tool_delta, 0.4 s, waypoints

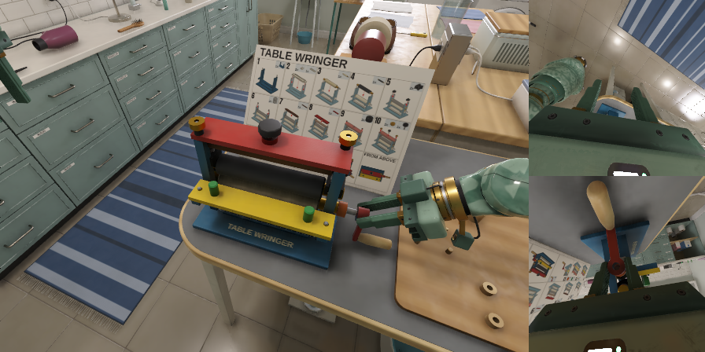R 191 400 291, -75 62 23, -30 -1 -95, 27. L -414 212 368, -1 100 0, 7 0 100, 54. Base. Head 7 45. Camera 498, 0 71 70, 100 0 0

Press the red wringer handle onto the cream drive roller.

R494500508499500500473 L500500500 B500500500 E500500
